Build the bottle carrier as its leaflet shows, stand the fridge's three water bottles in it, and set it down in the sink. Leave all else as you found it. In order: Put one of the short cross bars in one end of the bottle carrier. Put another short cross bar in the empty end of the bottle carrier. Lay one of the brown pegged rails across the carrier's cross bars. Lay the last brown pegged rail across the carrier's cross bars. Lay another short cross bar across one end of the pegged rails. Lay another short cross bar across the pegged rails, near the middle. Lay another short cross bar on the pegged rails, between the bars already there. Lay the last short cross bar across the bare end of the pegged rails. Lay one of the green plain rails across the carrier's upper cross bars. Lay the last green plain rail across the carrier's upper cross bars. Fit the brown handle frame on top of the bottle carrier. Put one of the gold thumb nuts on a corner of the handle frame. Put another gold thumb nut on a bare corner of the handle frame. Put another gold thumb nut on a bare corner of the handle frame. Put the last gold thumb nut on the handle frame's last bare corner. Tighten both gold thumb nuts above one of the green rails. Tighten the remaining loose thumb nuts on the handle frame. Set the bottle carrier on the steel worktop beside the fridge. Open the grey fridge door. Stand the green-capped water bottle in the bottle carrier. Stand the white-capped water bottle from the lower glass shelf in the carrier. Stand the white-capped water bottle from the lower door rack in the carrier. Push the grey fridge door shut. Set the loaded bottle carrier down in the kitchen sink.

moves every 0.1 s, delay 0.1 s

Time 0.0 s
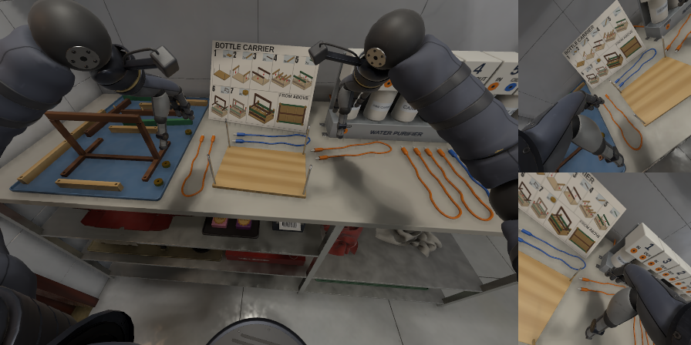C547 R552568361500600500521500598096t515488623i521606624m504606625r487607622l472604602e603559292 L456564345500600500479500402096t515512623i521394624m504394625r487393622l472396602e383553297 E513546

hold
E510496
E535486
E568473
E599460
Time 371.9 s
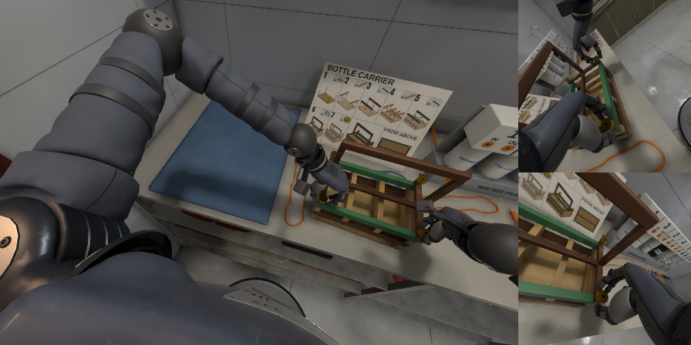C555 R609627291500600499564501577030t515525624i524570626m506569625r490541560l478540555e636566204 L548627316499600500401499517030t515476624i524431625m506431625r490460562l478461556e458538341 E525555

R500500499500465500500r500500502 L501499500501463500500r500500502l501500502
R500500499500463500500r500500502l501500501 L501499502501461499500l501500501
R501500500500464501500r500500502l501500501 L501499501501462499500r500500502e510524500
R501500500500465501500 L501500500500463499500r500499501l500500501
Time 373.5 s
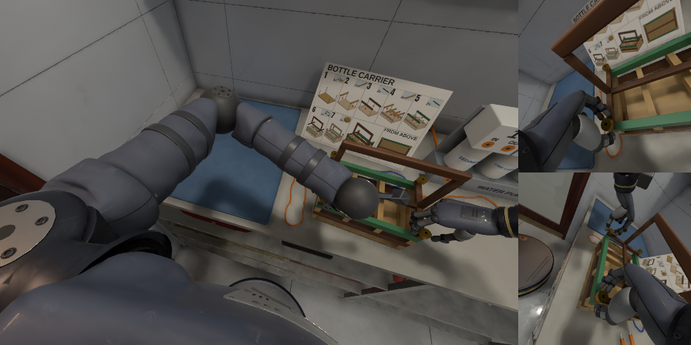C555 R609627291499600500417499556031t515524624i524570626m506569625r490540566l479539560e637562204 L548627316500600500498500400030t515476624i524431625m506431625r490460566l479461559e482567335 E525555

Rt500502500i500497500m500499500 Lt500499500i500502500m501501500
R500500501t500505500i500494500m500495500 Lt500495500i500505500m501504500
R500500501499500499500i500494500 L498500500500501500500i500505500
R500500501499501499500t500504500i499494500m500495500 Lt500496500i500505500m500504500
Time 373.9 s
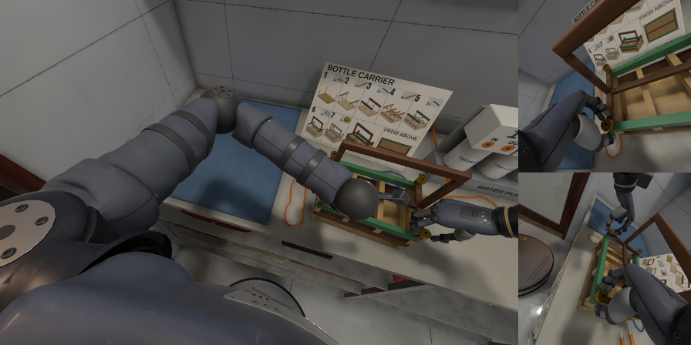C555 R609627291499600500417499557026t515526624i524567626m506567625r490540566l479539560e637561204 L548627316500600500498500400027t515474624i524433625m507432625r490460566l479461559e482567335 E525555

R500500500t500504500i499494500m500495500 L499500500500501500500t500496500i500505500m500504500
R500500500500501500500t500499500i500499499m500495500 L500500500t500501500i500501500m500504500
R500500500500502500500t500501500i500497499m500499500 L500500500499502500500t500500499i500502499m499500500
R500500500500508500500t500506499i499495499m500499499r500500499l500500499 L500501500499508500500t500495499i499504499m499501500r500500499
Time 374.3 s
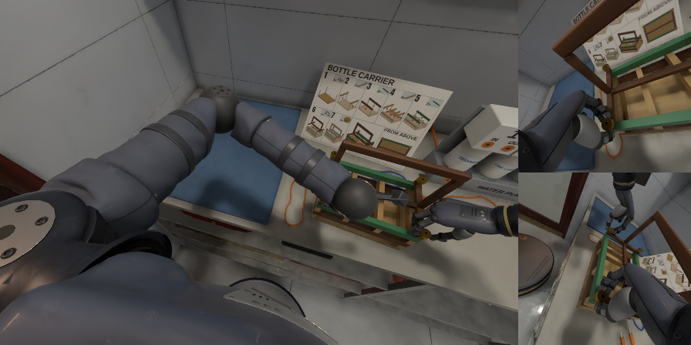C555 R609627291500600500418500557020t515528625i524563626m506562626r490540566l479539560e637561204 L548627316500600500497500400020t515472625i524436626m507437625r490460566l479461559e481567335 E525555

R500500499500515500500t501511497i499493498m500498498r500500497l500500497 L500500500500516500500t500490498i499506499m500503499r500500497l500500498
R500500499500524499500i499494498 L500500500500524500500t500489498l501500497
R500500499500532499500i499493499m500496499r500500497l500500497 L500500500500532500500i499506498m500504498r500500497e475484510
R500500499501536500500t503509498i499493498r500500497 L500500500500536499500t500490497i499506498r500500497l501499498
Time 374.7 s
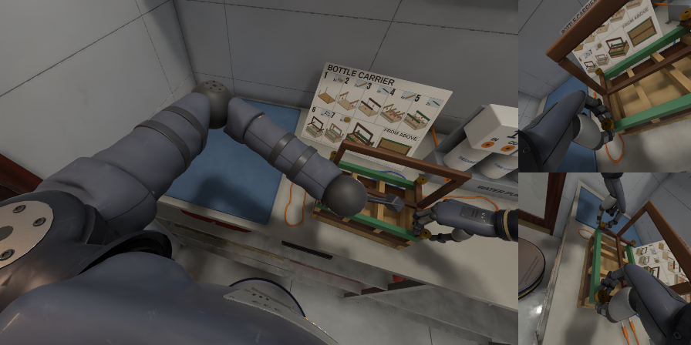C555 R609627291500600499432501573018t514530624i524563626m506562625r490540564l479540557e637560200 L548627316500600499476499403018t515470624i524437626m506437625r490460564l479460558e476565337 E525555

R500500499501536500500t503510498i498492498m500495499r500500497l501501498 L500500500500536499500t501489497i499507498r500500497l500500498
R500500498500535500500t503511497i498491497m500494497r500500497l501501498 L500500500500536500500t501488496m500504498r500500497l500500498e470485507
R500500498500534500500t504512497r500500497l500501498 L500500501500535500500t500488497r500500497l500500498
R500500498500536500500l500500498 L501500501500537499500l500499498
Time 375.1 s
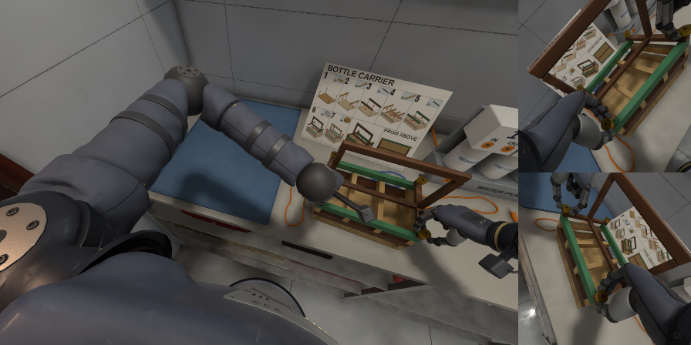C555 R609627291501600500477500597018t514530624i524562626m506562625r490540560l479540555e636558194 L548627316500600500430499429018t516470624i524438626m506438625r491460560l479460555e465558341 E525555

R500500499500539500500m500495498r500501497l500500498 L501500501500539499500e479479503
R500500500500539500500l500501498 L500500501500539500500t500488497m500504499r499499498l500499498
R500500500500532500500 L501500501499532500500
R500499500500525499500r499501499 L501500501499525500500
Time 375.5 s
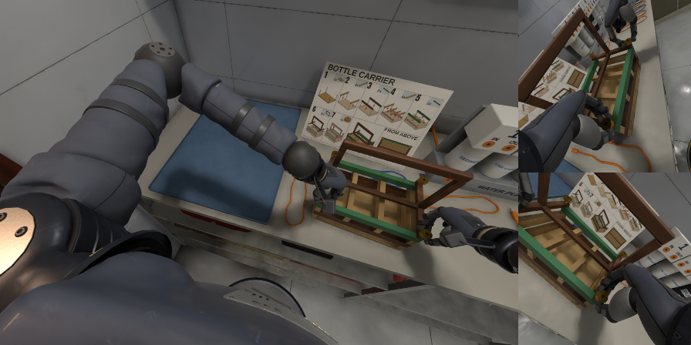C555 R609627291500600500530500595018t514530624i524562626m507561625r490541557l479541552e636560196 L548627316500600500403500477017t516470624i524438626m506438625r490460558l479459553e456549342 E525555

R500500500500521499500 L501500501500521500500r500498499l500499499e511473497
R500500500500520500500t504511498i499492498r499502499 L501501500500520500500e518466495
R500500500499520500500t504512497i498491498m499495498 L501500501500520500500e518470494
R500500500499520500500 L502500502500519500500e507492498
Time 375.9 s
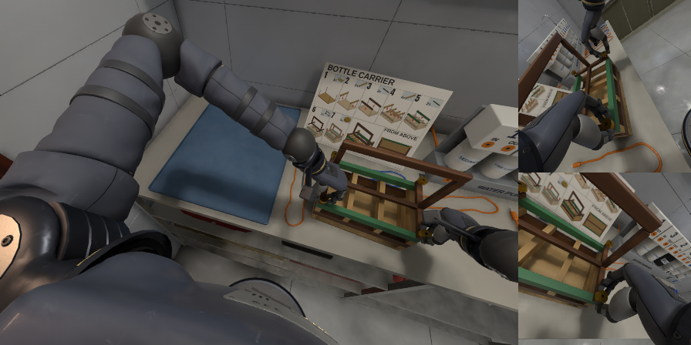C555 R609627291500600501560499580018t514529624i524562626m507561625r490542556l478542551e636564202 L548627316500600500401500510018t516471624i524438626m506438625r490458556l478458551e459538341 E525555

R500500500499519500500i498491497 L502500502500519500500e493520504
R500500500500519499500t503509498i499492498m500497499 L501500501499519500500
R500500500500519499500 L501500500499520500500e489539504
R500500500500519500500t503511497e498512519 L501500500500520500500e492540502
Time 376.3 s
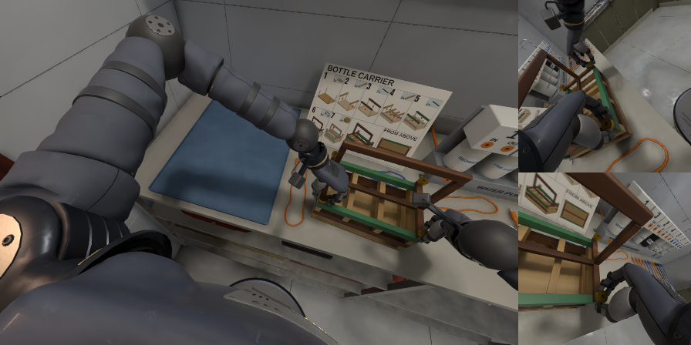C555 R609628290500600500580500560018t515529625i524562626m506561625r490543556l478542551e636569210 L548628317500600500407500537018t516471624i524438626m506438625r490458556l478458551e458542341 E525555

R500500500499523501500t504513496i498492497m500496498 L501500500500524500500t498488497m500503499r500499500e496544500
R500501501499535500500i498491496m500495498 L501501500500536500500
R500501501500540500500i498491497 L500500500499542500500
R500500500500526500500m500496499 L501500499499528500500
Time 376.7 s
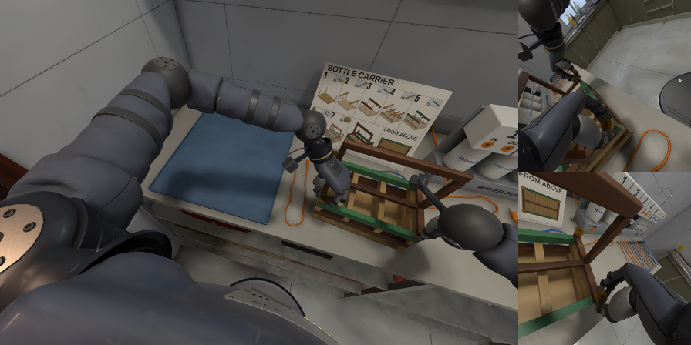C555 R609627291500600500596500526017t515529624i524562626m506561625r490543556l478542551e634575220 L549627317500600501428500570017t516471624i524438626m506438625r490457556l478458551e458558342 E525555

L501500499
R499500500499502500500t503512497m500497499
Rt503509498i499492498m500498499
Rt502509498
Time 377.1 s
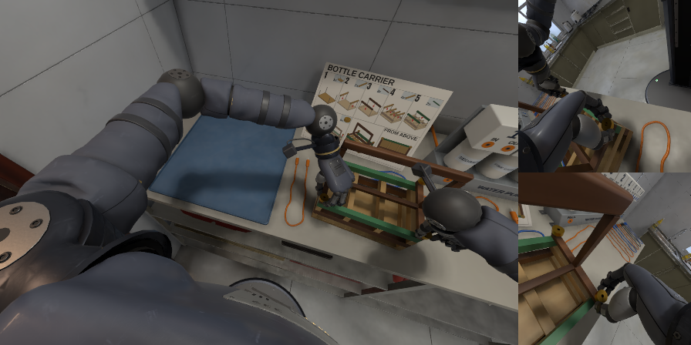C555 R609627291501600500600499503017t516530624i524563626m506561625r490543556l478542551e632579226 L549627317501600500447501585018t516470624i524438626m506438625r490457556l478458551e462561341 E525555

R500500500500499500500t501506498i499494498 Lt499492498i499504499m500502499
R500500501500498500500t500502500i499499500m500499500 L500500500500499501500t500498500i500501500m500501500
R500500502500495500500t500499500i499501500m500501500 L500500501500496501500t500501500i500499500m500499500
R499500502500490500500t500498500i500503500m500503500 L500500501500490500500t500502500i500498500m500498500
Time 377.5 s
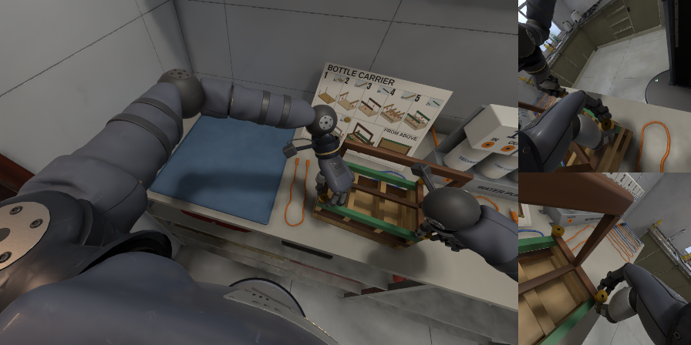C555 R609627291501600500600499504019t515529624i525563626m506561625r490543556l478542551e632579226 L549627317500600500447500585019t516471625i524437626m506438625r490457556l478458551e462561341 E525555

R499500501500483500500t501497500i500504500m500504500 L500500501500483500500t500503500i500497500m500496500
R500500500500473500500t501495500i500506500m500506500r500499501l500500501 L500500500500473500500t500505500i500494500m500494500r500501501l500500501e485489502
R500500500500466500500t500497500i500505499m500506500r500498504l501498503 L499501500500465500500t500503500r500502503l501502503e483476503
R500499499500465500500i500502499r500499503l501497504 L499500499500464500500r500503504l501503504
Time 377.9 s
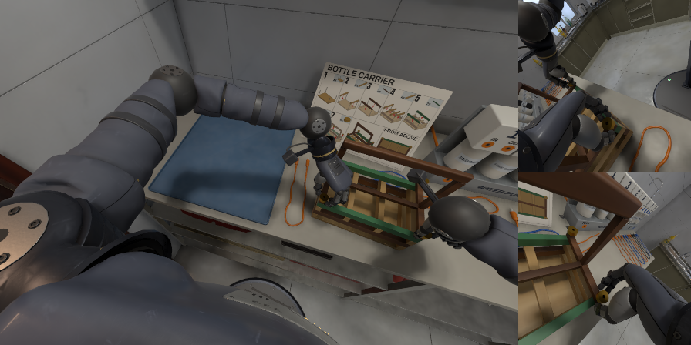C555 R609628291501600500596499528027t516525624i524568626m506566625r490543556l478542551e634575220 L549628317500600500427500569026t516475625i524433626m506433625r490457556l478458551e457559341 E525555

R500500498500469501500m500501500r500499506l500499502 L500499499500469500500r500501506l500501504
R501500499500473501500l501498503 L501499499500473500500t499500500r500501505l500500503e505468499
R500500500500475500500r500499504l501499503e502483476 L500500499499475500500r500501503l500500503
R500499500500475500500r500499503 L499500499499474500500r500500502
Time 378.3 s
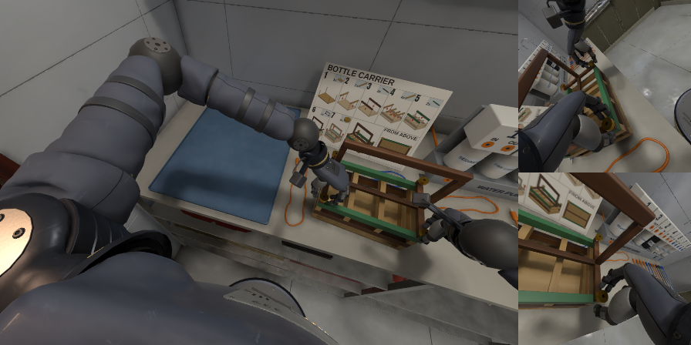C555 R609627291500600499573500568031t516524624i524570626m506570625r490541562l478539555e636568207 L549627317500600500404500529031t515476625i524430626m506431625r490460563l478460556e456546342 E525555

R500500500500471500500r500500502 L499500499500470500500r500500502l500500502
R500501500500466501500r500500502l500500501 L499501500500465500500
R500500500500464501500 L501499502500462500500
R501500500500464501500l500501501 L502499502500462499500r500500501l501501501
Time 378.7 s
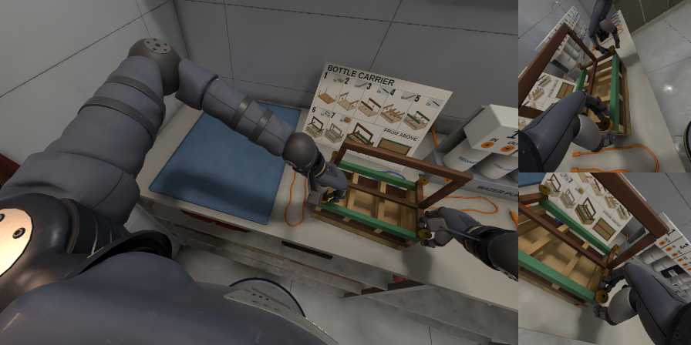C555 R609628291501600499538501593031t516524624i524570625m506569625r490540565l479538558e636562198 L548628316499600499401499486031t515476625i524430626m506431625r490460565l478460559e455550342 E525555

R501500500500465500500 L502499500501464499500e518518498
R501500500500466500500l500501501 L501500499500465500500
R500499500500466500500 L500500500500465501500
R500499500500466500500 L500500500500466501500
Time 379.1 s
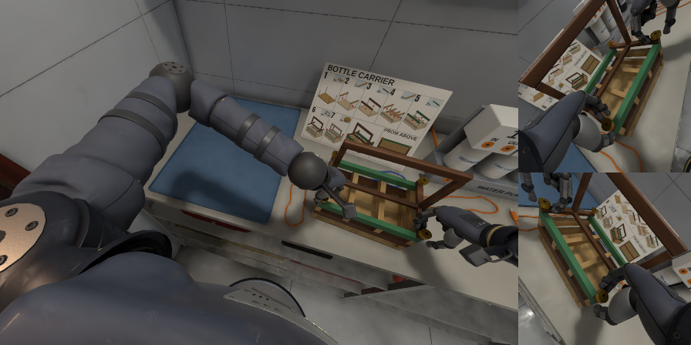C555 R609627291501600499487501599031t516524624i524570625m506569625r490540566l478539559e636558194 L549627317501600499422500438031t515476625i524430626m506431625r490460566l479461560e460559341 E525555

R500500500500466501500 L500500500500466500500e530511493
R500500500500463501500 L500501500500462501500
R500500500500458501500 L500501500500458501500
R499500501500460501500 L500500499500461501500e532518486
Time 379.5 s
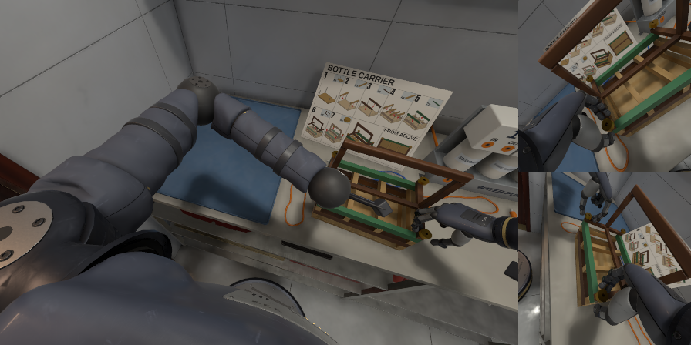C555 R610627291501600499441501581031t516524624i524570625m506569625r490540566l478539559e636560197 L549627317501600499463499407031t515476625i524430626m506431625r490460566l479461560e473565338 E525555

R498499501501476501500 L500500499500477501500
R498499500501491500500 L500500500501492501500
hold
L499500499500500500500
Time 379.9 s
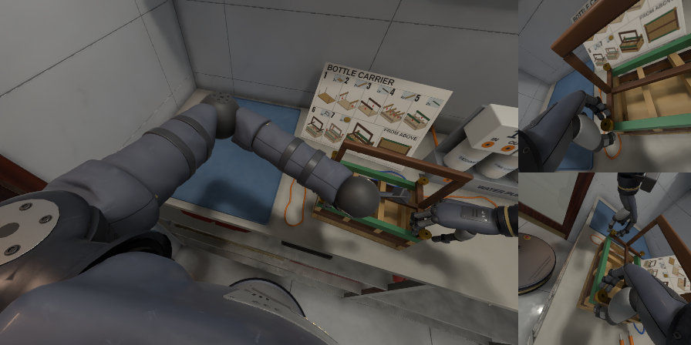C555 R609627291500600500415500553031t516524624i524570625m506569625r490540566l478539559e637563204 L549627317500600499499499400031t515476625i524430626m506431625r490460566l479461560e481570334 E525555

hold
Rt499502500i500498500m500499500 Lt500497500i499504500m500502500
R501500501499501500500t499505500i500495500m500495500 Lt500494500i499507500m500505500
Rt500505500i500495500 L499499500500501500500t500494500i500507500
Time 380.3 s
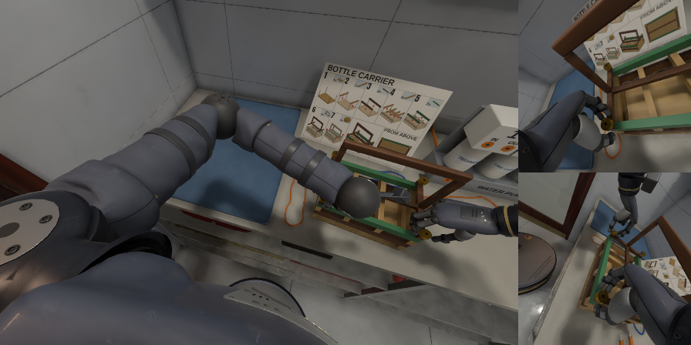C555 R609627291500600500415500553030t515524624i524569625m506569625r490540566l478539559e637563204 L549627317500600499500499400030t515476625i524431626m506431625r490460566l479461560e481570334 E525555

Rt500505500i500494500m500495500 L498499500t500494500i500508499m500505500
R500500500500501500500t500505500i500494500m500495500 L499499500500501499500t500499499i500503499m500505500
R500500500500502500500t500499500i499499500m500495500 L500500500500501500500t500500499m500505500
R500500500500502500500m500498500 L500500500500502500500t500495499i499504499m500501499
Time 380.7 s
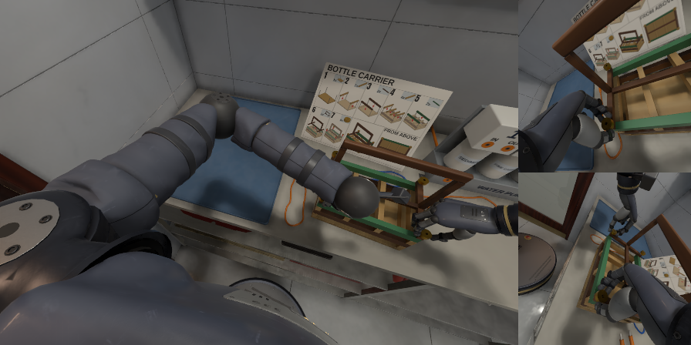C555 R609627291500600499416500554020t515529625i525564626m506563625r490540566l478539559e637563204 L548627317500600499498499400020t515472625i524437626m506437626r490460566l479461560e481570335 E525555

R500500499500507500500t500506498i499495498m500499499r500500499 L500499499500508500500t501489498i499506499m500501499r500499498l500500499
R500500499500515500500t501511497i499493498m500497498r500500497l501500498 L500499499500516500500t501486497i499508498m500503498r500500497l500500497
R500500499500525499500 L499499500500525500500m500504498l501500497e481486509
R500500499500533499500r500500497l501500497 L500500500500533499500r500500497
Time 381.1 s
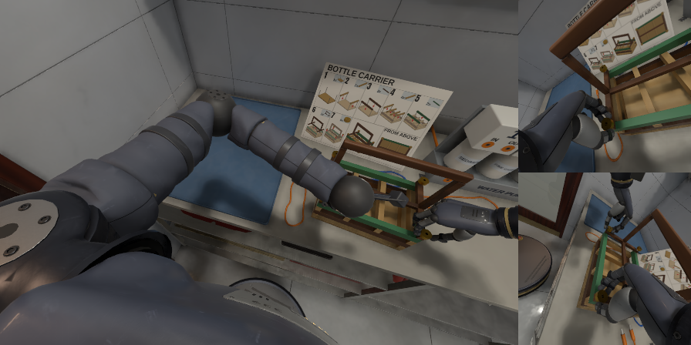C555 R609627291500600499423500564019t514529624i524563626m506562625r490540565l478539559e637562202 L548627317500600499486499401018t515470625i524437626m506437625r490460565l479461558e478569336 E525555

R500500499500537499500t502508499r500500497 L500500500500537499500r500500497l501499497
R499500499500537500500i499493498m500496498r500500497l501500498 L500499500500537500500t501487496m500504498r500500497e469485509
R499500499501536500500t503509498i499492498r500500497l500500498 L501499501500536500500i498508497r500500497l500500498
R500500498500535500500t504512497m500495498r500500497l500500498 L501500501500536500500r500500497l500500498e471484506
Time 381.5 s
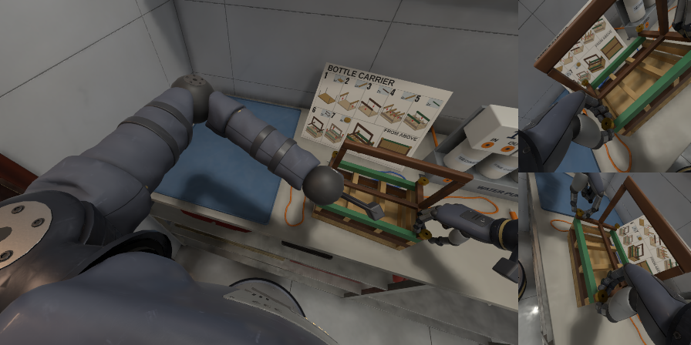C555 R610627291501600499463502593018t513530624i524563626m506562625r490540561l479539556e636559195 L549627317500600500440500420018t515470625i525437626m506438625r491460561l479460555e467562340 E525555

R499500498500536500500l500501498 L501499500500537499500m500504499l500500498
R499500499500538500500i498492498r500501498l500501498 L501499500500538499500e478481503
R500500499501538500500i498491498r500501498l500501498 L501500501500537500500i499508498r499499498l500499499
R500500499501533500500 L501500501500532500500
